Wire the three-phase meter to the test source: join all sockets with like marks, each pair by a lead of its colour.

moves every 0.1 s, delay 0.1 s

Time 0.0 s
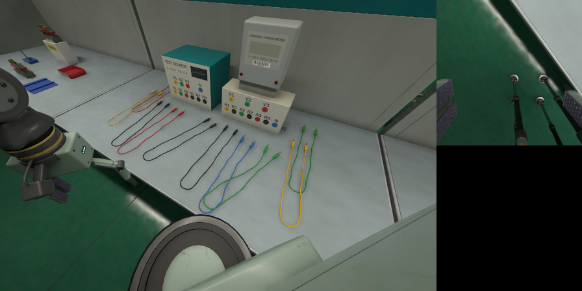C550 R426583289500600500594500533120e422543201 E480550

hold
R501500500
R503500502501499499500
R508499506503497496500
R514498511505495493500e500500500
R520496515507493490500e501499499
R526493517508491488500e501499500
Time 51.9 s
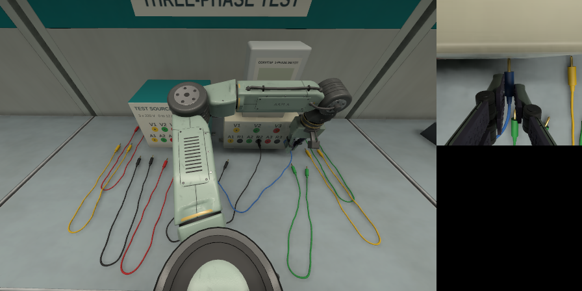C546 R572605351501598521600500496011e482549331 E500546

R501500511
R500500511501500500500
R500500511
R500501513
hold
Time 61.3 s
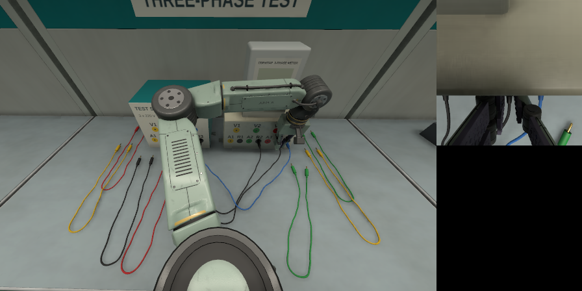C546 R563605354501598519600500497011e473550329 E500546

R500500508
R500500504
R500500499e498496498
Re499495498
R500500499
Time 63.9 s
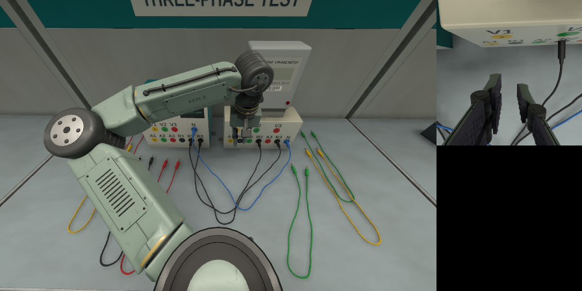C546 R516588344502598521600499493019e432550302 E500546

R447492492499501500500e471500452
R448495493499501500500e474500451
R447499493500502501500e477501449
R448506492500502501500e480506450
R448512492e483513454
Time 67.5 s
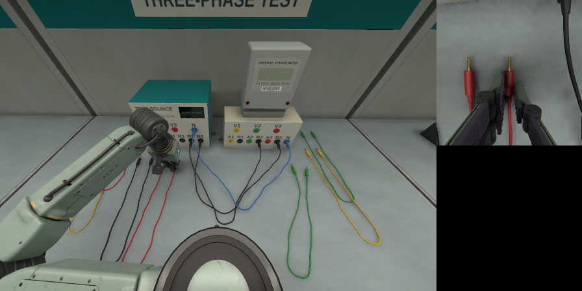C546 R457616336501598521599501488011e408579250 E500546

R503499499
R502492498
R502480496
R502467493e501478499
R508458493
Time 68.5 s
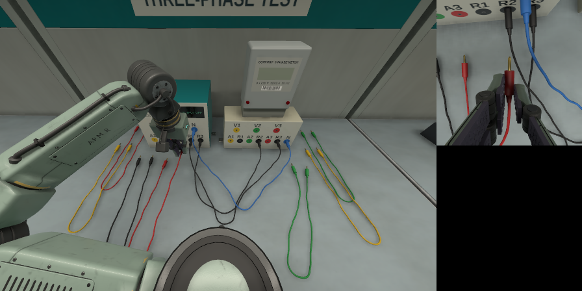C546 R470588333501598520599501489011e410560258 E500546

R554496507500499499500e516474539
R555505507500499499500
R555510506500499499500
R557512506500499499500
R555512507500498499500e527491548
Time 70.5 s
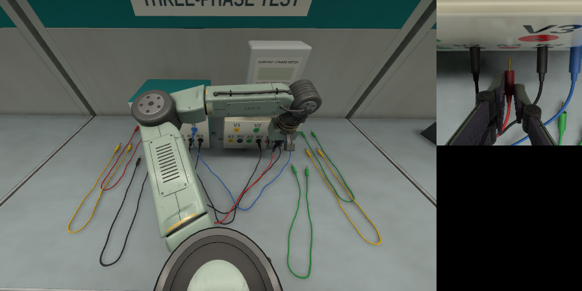C546 R553605348500598521600500496011e463551326 E500546

hold
R499499503500499500500
R499498506499498500500
R500499508
R501500508
R500500509
R500500509501500500500
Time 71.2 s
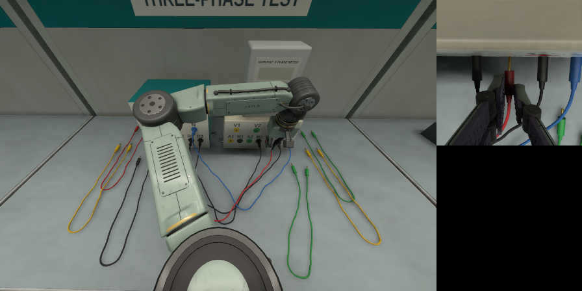C546 R552605350500598520600500498011e463552326 E500546

R500500511
R500500513
R500500512
R500500514
hold
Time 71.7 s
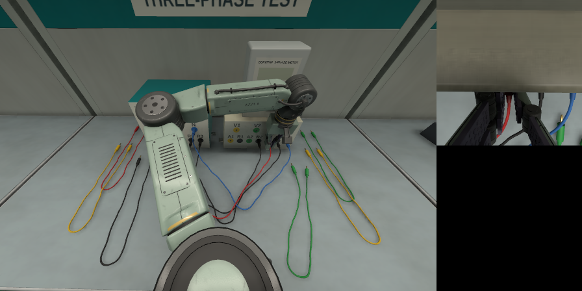C546 R553605354500598518600501498011e464553327 E500546

hold
R500500504e498496498
R500500500e498496498
R500500499e498496498
hold
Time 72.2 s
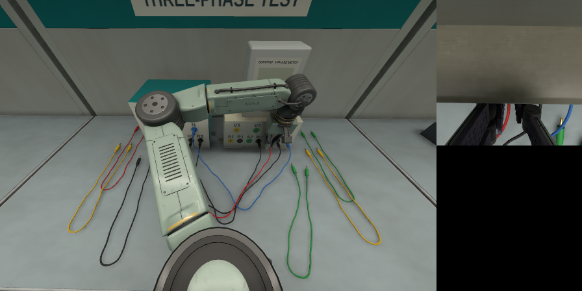C546 R553605354500598519600500498010e464552326 E500546

hold
R499500500500500500510
R499500500500500500508
hold
hold
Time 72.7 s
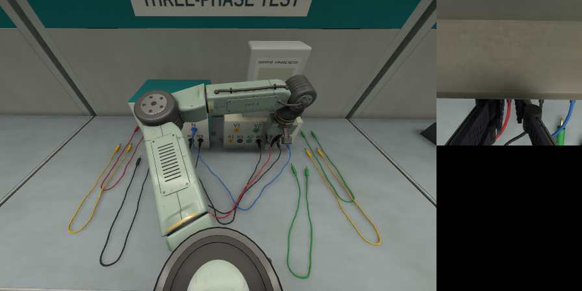C546 R552605354500598520600500498014e464552326 E500546

hold
hold
R501497499
R501491496
R497484493
R489478491
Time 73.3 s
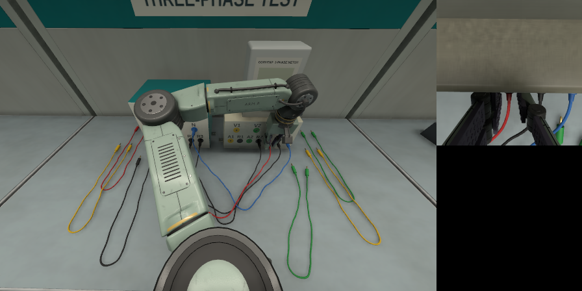C546 R553604354500598520600500498019e464551326 E500546

R477478491
R463483492e467497481
R453488493500501500500e459500475
R448488493e457503471
R448488493499501500500e459505469
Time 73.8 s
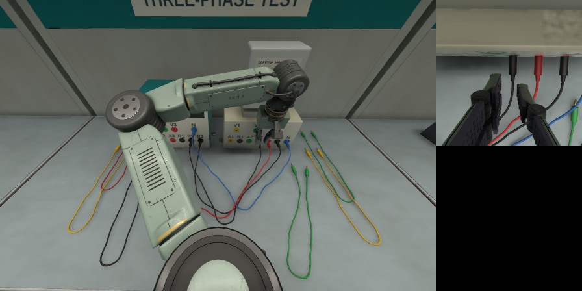C546 R536594349501598521600500497019e446549315 E500546

R448488493499501500500e461507467
R447488493499501501500e462508465
R447488493500501501500e466507463
R447490493500501501500e468497455
R447491493e470497452
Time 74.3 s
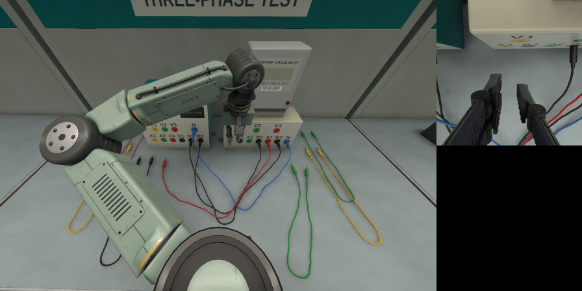C546 R508587346501598521600500495019e426552295 E500546

R447494493499501501500e474503455
R447500493499502500500e477503452
R446505494e480505452
R447509493e482515457
R449513493500501501500e485522463
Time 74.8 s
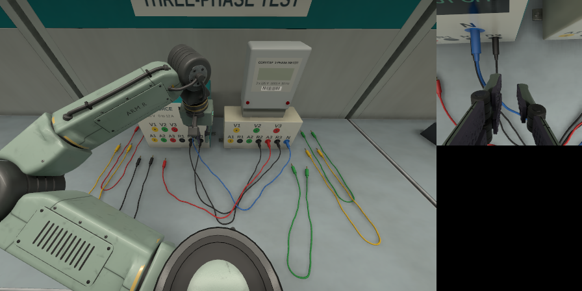C546 R480587342502598520600499493019e414556271 E500546

R447515493e487522462
R450515493e492508459
R453515494500501500500e495505461
R460513494e497508471
R468511495e498511481
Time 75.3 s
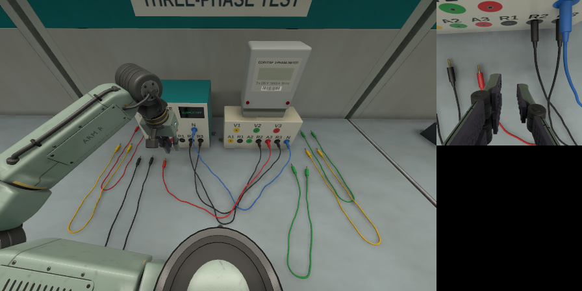C546 R456593339502598521600500492019e410562254 E500546

R475508497500500501500
R484505498
R491503499
hold
R499500500
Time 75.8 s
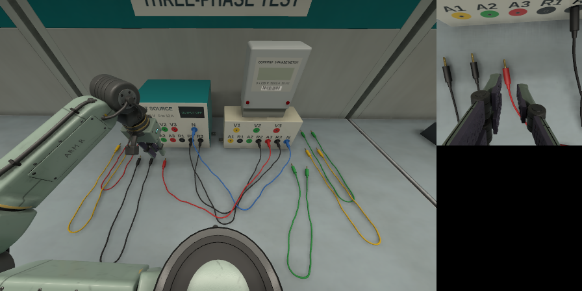C546 R444597338502598521600500491019e409566247 E500546

hold
hold
R500505500500499500500
R500511500500497500500
R500520499500494500500
R500526499500492500500
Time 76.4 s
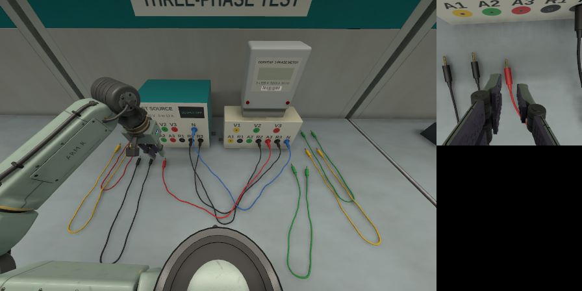C546 R444599337501598521600500493019e409567246 E500546

R500527500500491500500e499508495
R499525500500492500500
R499521499500495500500
R500518499
R500514500
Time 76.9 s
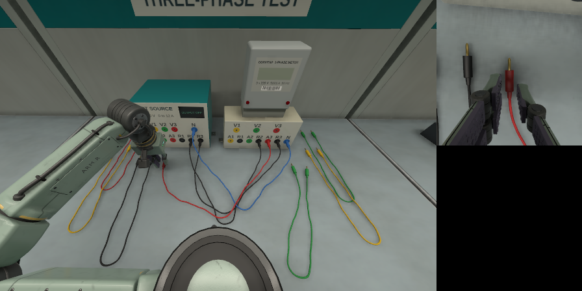C546 R444612337499598520600500506019e408572245 E500546

R500510500
R500505500
R500503500500500500481
hold
hold
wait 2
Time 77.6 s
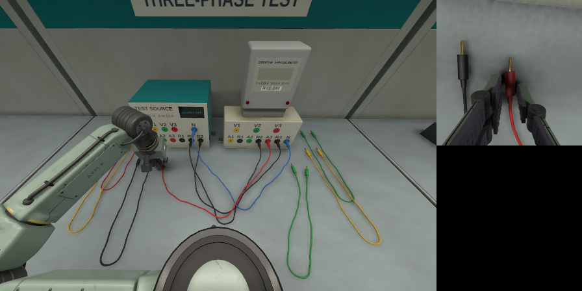C546 R444616337498598521600500507018e408575245 E500546

hold
hold
hold
hold
hold
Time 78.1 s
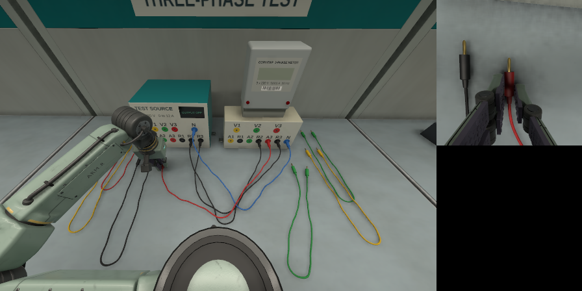C546 R444616337498598521600501507011e408575244 E500546

R502501499
R503496498
R502489496
R503478497500501500500e501486501
R505472502500502500500e501483507
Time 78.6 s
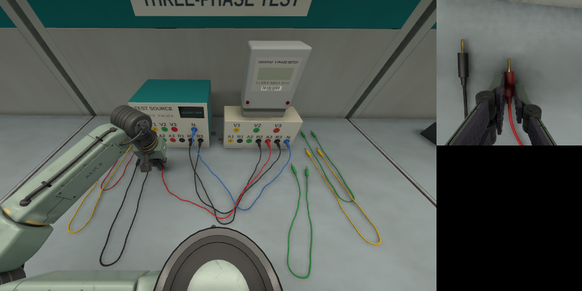C546 R444614336499598521600500507011e408574244 E500546

R510475515500505500500e501483520
R513484526499507500500
R511493530500506500500
R508498527
R504502519501501500500
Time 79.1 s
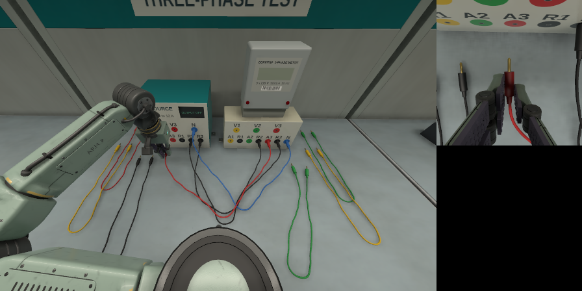C546 R449604345500598520600500498011e409567255 E500546

R501503513
R500503507
hold
hold
R500500499
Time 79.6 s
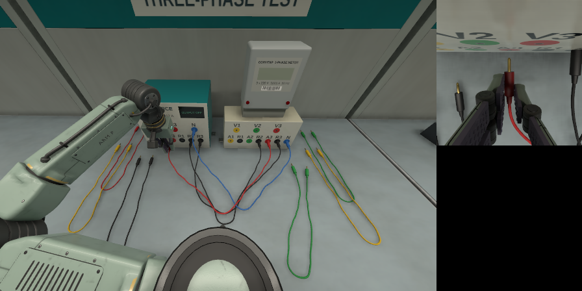C546 R450605351500598521600500498011e410568260 E500546

hold
hold
R500500503
R500500506
R500500507
R500500507
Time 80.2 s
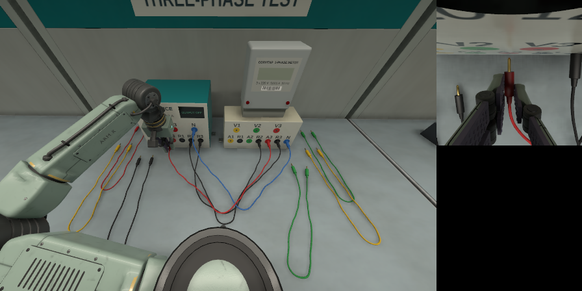C546 R450605352500598521600500498011e410568261 E500546

R500500508e502496507
R500500510e502496508
R500500511e502497509
R500500512
R500500511
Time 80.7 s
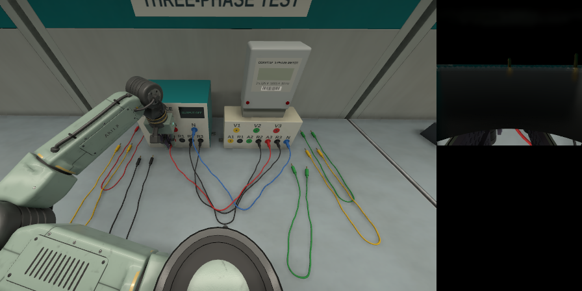C546 R450605356500598520600500497011e411567265 E500546

R500500511
R500500508
R500500507
R500500503
R500500499
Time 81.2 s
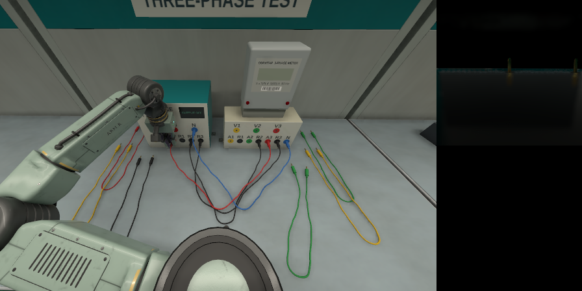C546 R450605358501598520600500497011e411567267 E500546

R500500498
hold
hold
R500500499500501500510
R500500499500501500508
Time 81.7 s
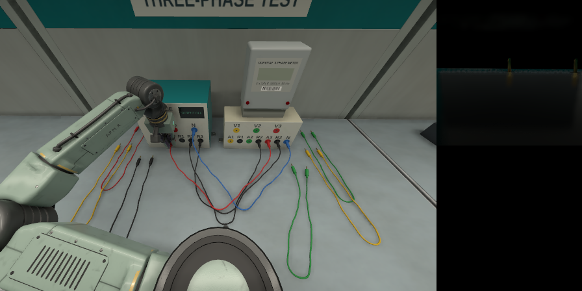C546 R450605357500598521600500498011e411567266 E500546

hold
hold
R500496499
R500489496
R496483491500499500500
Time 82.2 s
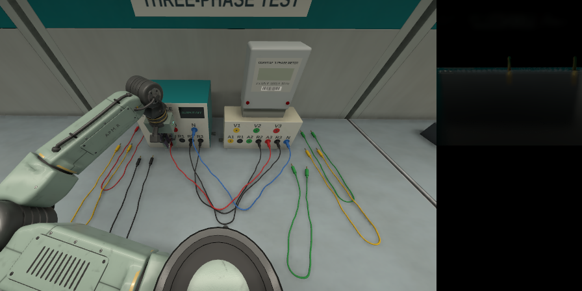C546 R450604357500598521600500497019e411567266 E500546

R489481485
R478485481500497500500e497495476
R467493477499496500500e496500469
R463498477499495500500e497502469
R467500480500496500500e498503472
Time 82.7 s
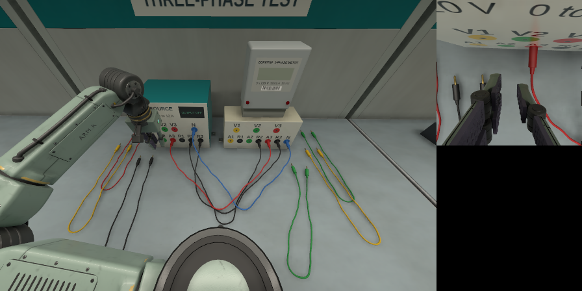C546 R440597348499598520600500501019e410564257 E500546

R475500485500497500500
R482500490500498500500
R490500495500498500500
R496500498
hold
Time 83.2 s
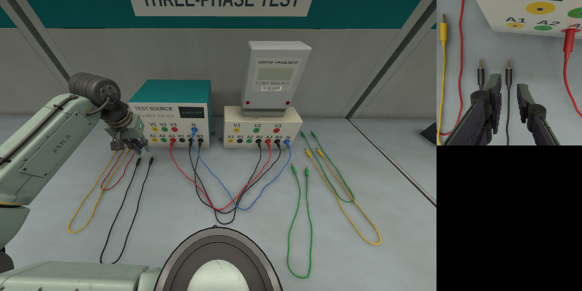C546 R430597342499598521600500506019e409566246 E500546

R500500500
hold
R500503500
R500508500
R500515499500501500500
R500523499
R500527499500501500500
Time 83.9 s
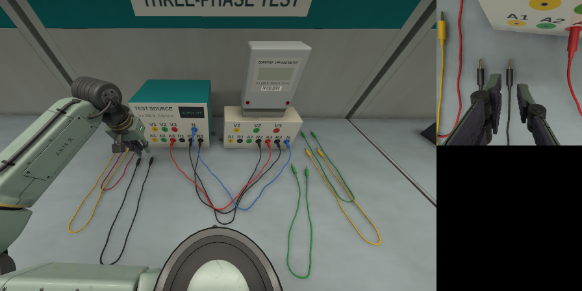C546 R429602342499598521600500506019e408570246 E500546

R500527499e499513494
R500523499e500508496
R500520499
R500516499
R500511500
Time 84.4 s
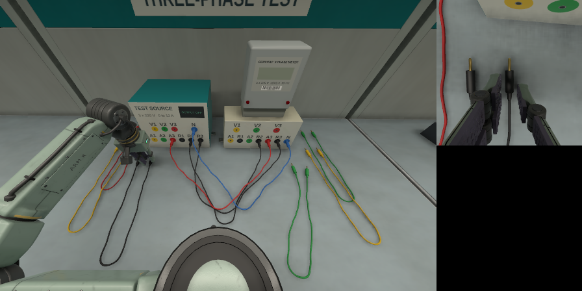C546 R429613341499598521600500505019e408574244 E500546

R500507500
hold
hold
R500503500499500500481
hold
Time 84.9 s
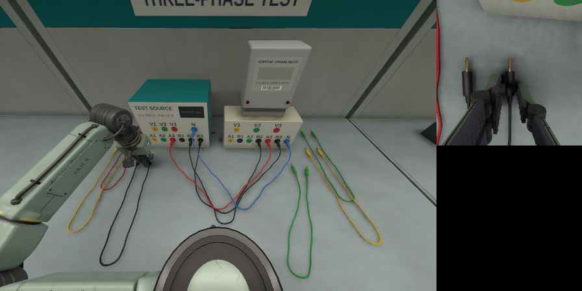C546 R429616341499598521600500505019e408576243 E500546

hold
hold
hold
hold
hold
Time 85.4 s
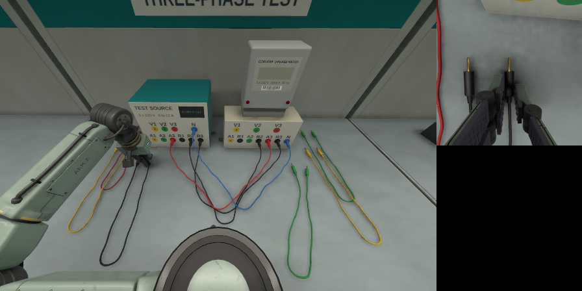C546 R429616341498598520600501505011e408576244 E500546

hold
R502501500
R502496499
R502488497
R503475494
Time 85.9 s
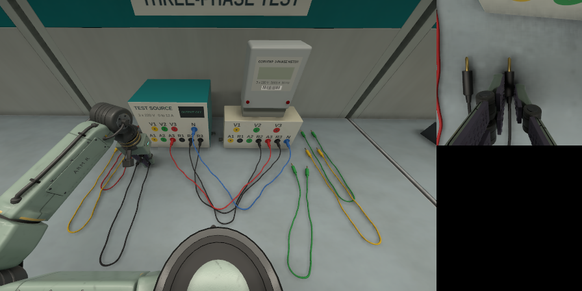C546 R429615341499598520600500505011e408576244 E500546

R508467494e501481500
R520470498500502500500e501480506
R532477503500503500500e501483514
R543486509500504500500e501487523
R548493512500504499500e502489529
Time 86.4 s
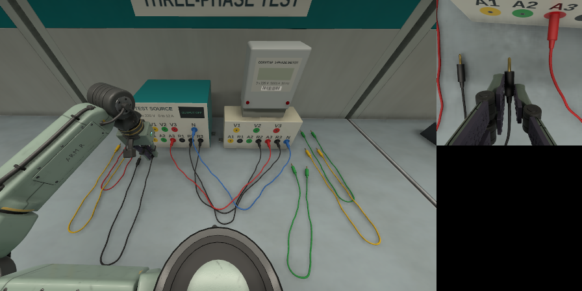C546 R439601340499598521600501503011e409568246 E500546

R546498513500504499500e503491531
R538501513500503499500
R527506514
R516511515500501500500
R507512513
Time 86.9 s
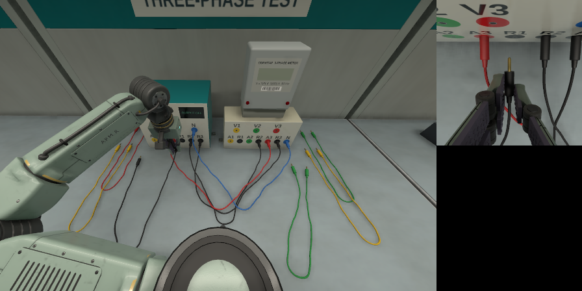C546 R459603348500598520600500497011e410565263 E500546

R502509509
R500505504
hold
hold
hold
R500499503501500500500
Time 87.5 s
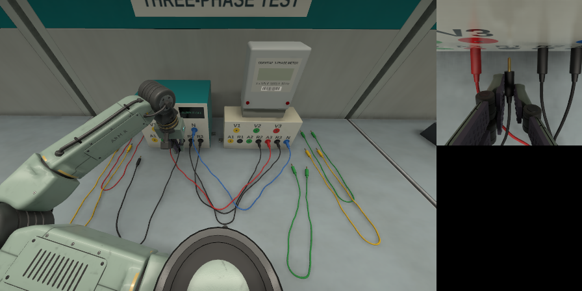C546 R460606350500598520600500497011e411566265 E500546

R499499506
R500499508
R500500508
R500500509
R500500509501500500500e502498506
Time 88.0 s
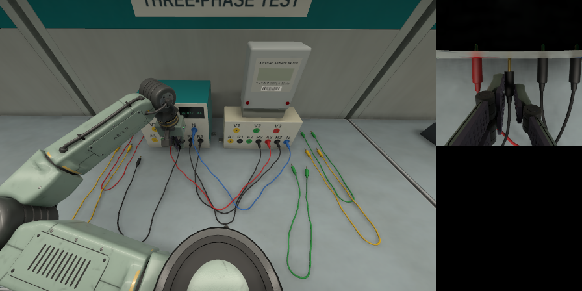C546 R460605353500598521600500497011e411566267 E500546

R500500510e502497506
R500500511e502498507
R500500511e502498507
R500500511
R500500508
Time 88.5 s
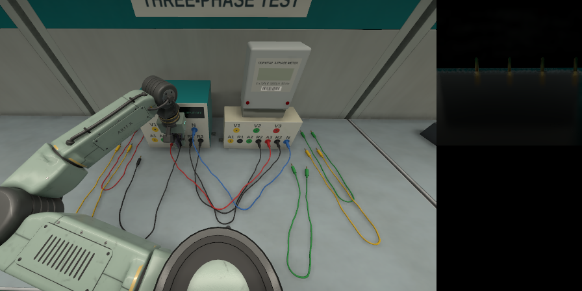C546 R460605357500598520600500497011e412565271 E500546

hold
R500500504
R500500500
R500500499
hold
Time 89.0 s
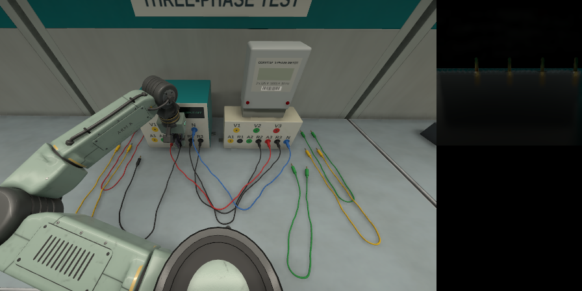C546 R460605357500598521600500497011e412565270 E500546

hold
hold
R500499500500500500510
R500499500500500500508
hold
hold
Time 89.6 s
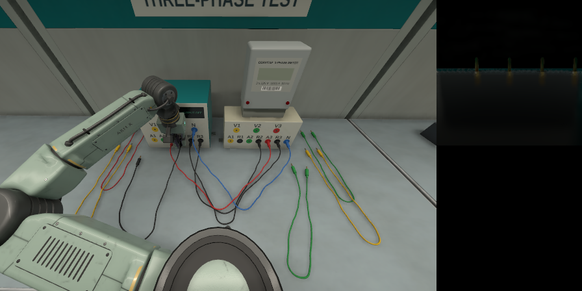C546 R460605357500598521600500497018e412565270 E500546

R500499499
R500494497
R498487494
R492483491
R484482488
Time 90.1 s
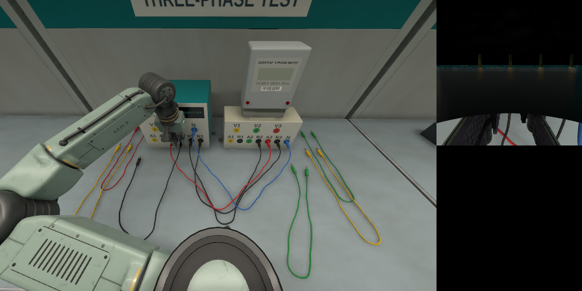C546 R459602355500598522600500497019e412564269 E500546

R470488486500498500500e496498476
R457495485499497500500e495502471
R449500485499497500500e495506469
R448501485499497500500e496508471
R448500484500496500500e497508471
